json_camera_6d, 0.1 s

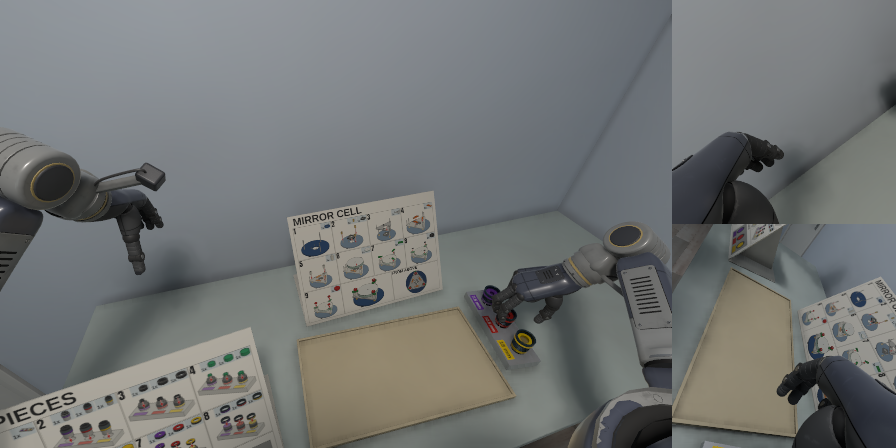R 397 198 633, 0 78 63, -99 -9 12, 60, tips 15 9 124, 24 84 126, 6 84 125, -10 41 66, -21 39 59. L -332 34 519, 0 78 63, 24 61 -76, 96, tips 15 12 123, 21 -106 124, 4 -106 125, -13 -107 122, -28 -104 102. Base. Camera 717, 0 -78 -63
{"right": {"position": [0.397, 0.198, 0.633], "rotation": [-0.152, 0.620, -0.770, -0.988, -0.094, 0.120], "gripper": 0.060, "thumb": [0.015, 0.009, 0.124], "index": [0.024, 0.084, 0.126], "middle": [0.006, 0.084, 0.125], "ring": [-0.010, 0.041, 0.066], "little": [-0.021, 0.039, 0.059]}, "left": {"position": [-0.332, 0.034, 0.519], "rotation": [0.971, -0.150, 0.186, 0.239, 0.609, -0.756], "gripper": 0.096, "thumb": [0.015, 0.012, 0.123], "index": [0.021, -0.106, 0.124], "middle": [0.004, -0.106, 0.125], "ring": [-0.013, -0.107, 0.122], "little": [-0.028, -0.104, 0.102]}, "base": [0.000, 0.000, 0.000]}

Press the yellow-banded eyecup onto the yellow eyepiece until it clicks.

{"done": true}
